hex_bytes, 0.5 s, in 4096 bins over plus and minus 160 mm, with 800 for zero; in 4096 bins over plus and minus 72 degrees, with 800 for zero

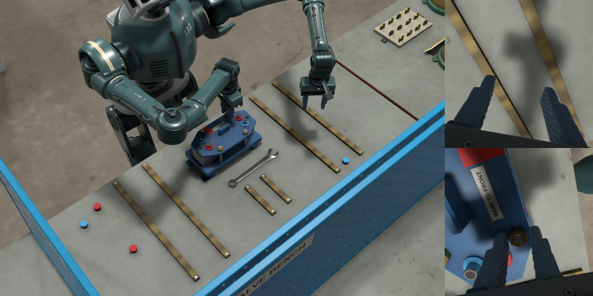R 13 1412 1231, 0 100 0, -57 0 82, 24. L 312 1402 1254, 0 100 0, -100 0 -3, 52. Base. Camera 2364, 0 80 61, 100 0 0

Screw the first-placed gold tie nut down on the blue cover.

8007FF806800800800FF5800800800800800800877800800800
